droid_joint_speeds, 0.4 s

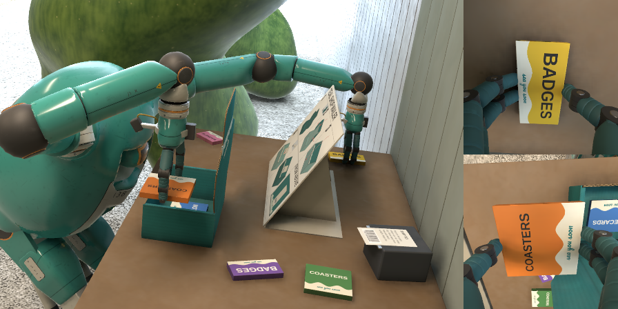R joints 145 101 -79 122 121 -105 -49, 384 -298 181, 0 1 -100, -26 96 0, 92, tips 0 -56 146, 12 54 147, -12 54 147. L joints 122 76 -97 46 -71 87 103, 627 510 21, 0 0 -100, -31 95 0, 50, tips 0 33 145, 12 -33 146, -12 -33 146. Torso joints 304. Base. Camera 866 -1379 728, -29 88 -37, 93 35 10

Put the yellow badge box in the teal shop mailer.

[0.00, 0.00, 0.00, 0.00, 0.00, 0.00, 0.00, 0.38, 0.000, 0.000, 0.000, 0.000, 0.000, 0.000, 0.000, 0.000, 0.000, 0.37, 0.11, -0.05, 0.05, -0.05, 0.26, -0.10, 0.72, 0.000, 0.000, 0.000, 0.000, 0.000, 0.000, 0.000, 0.000, 0.000, -0.001, 0.000, 0.000, 0.000]
